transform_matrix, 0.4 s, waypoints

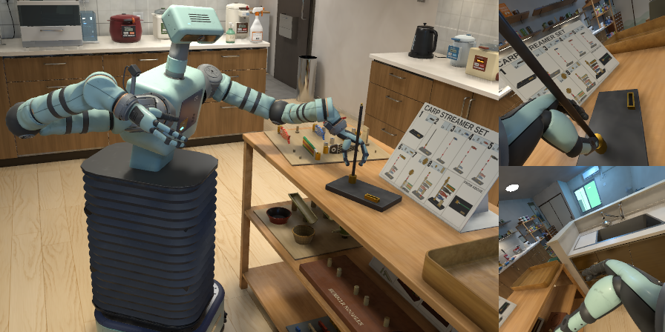R 296 -479 342, 72 57 -39, 53 -82 -21, 81, tips 13 -10 103, 18 89 104, 3 90 105. L 677 83 95, 12 -28 -95, -96 -26 -5, 30, tips 13 -18 104, 20 -61 105, 5 -61 105. Base. Camera 748 -1523 732, -24 89 -39, 96 27 3
right matrix: 0.443 0.528 0.725 0.296 0.055 -0.823 0.566 -0.479 0.895 -0.211 -0.394 0.342; gripper: 0.081; thumb: 0.013 -0.010 0.103; index: 0.018 0.089 0.104; middle: 0.003 0.090 0.105
left matrix: 0.237 -0.963 0.125 0.677 -0.924 -0.263 -0.277 0.083 0.299 -0.050 -0.953 0.095; gripper: 0.030; thumb: 0.013 -0.018 0.104; index: 0.020 -0.061 0.105; middle: 0.005 -0.061 0.105
base: 0.000 0.000 0.000

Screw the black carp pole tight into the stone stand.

right matrix: 0.444 0.528 0.724 0.296 0.055 -0.823 0.565 -0.479 0.894 -0.211 -0.395 0.342
left matrix: 0.553 -0.780 0.293 0.676 -0.710 -0.625 -0.324 0.083 0.436 -0.029 -0.900 0.071; index: 0.020 -0.060 0.105
